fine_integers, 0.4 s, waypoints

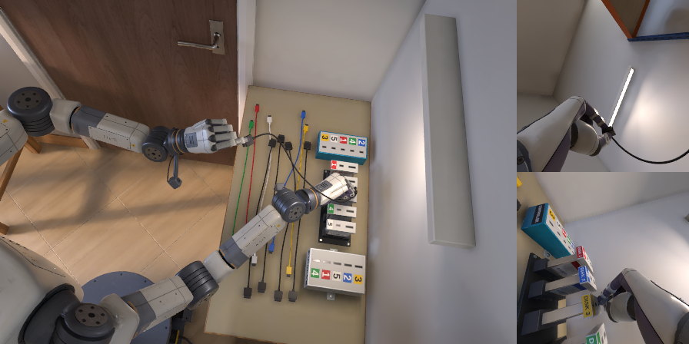R 715 -544 917, 29 -69 -67, 89 -7 46, 0, tips 1 51 119, 17 57 127, 6 46 62, -10 43 56, -22 42 51. L 593 -252 1169, 67 -73 -13, 26 39 -88, 0, tips 15 -38 124, 16 -56 125, 7 -44 66, -10 -42 58, -21 -40 53. Base. Camera 207 -480 2000, 37 17 -91, 50 -86 4
71539,-54417,91749,18394,14055,-2622,0,130,5103,11914,1701,5742,12714,629,4586,6243,-1039,4279,5601,-2179,4157,5097,59344,-25192,116947,-2552,19010,-13856,0,1490,-3761,12367,1612,-5618,12497,686,-4355,6553,-1014,-4184,5832,-2135,-4044,5305,0,0,0

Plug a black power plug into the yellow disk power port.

71317,-54993,90873,18606,14237,-2856,0,1638,6482,11440,2110,2713,11359,643,4456,6301,-1072,4311,5650,-2133,4159,5097,59502,-25617,116769,-2543,19048,-13818,0,1667,-5436,11770,1897,-3935,11806,684,-4451,6333,-1012,-4298,5576,-2147,-4149,5134,-4,0,-1
